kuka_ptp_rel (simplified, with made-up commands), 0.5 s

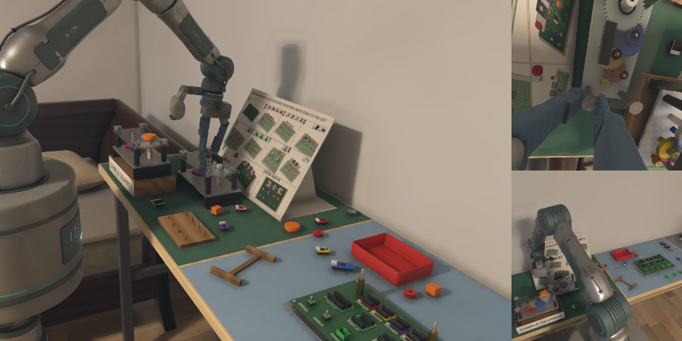R joints -41 45 89 4 54 -70, 459 396 902, -14 -5 -99, -94 -32 15, 22. Torso joints 199. Base. Camera 467 -1031 1363, 10 93 -35, 99 -9 5

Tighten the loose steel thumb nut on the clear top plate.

PTP_REL {A1 1.17, A2 -1.97, A3 4.16, A4 6.74, A5 -7.96, A6 51.46}
GRIP(16.4)
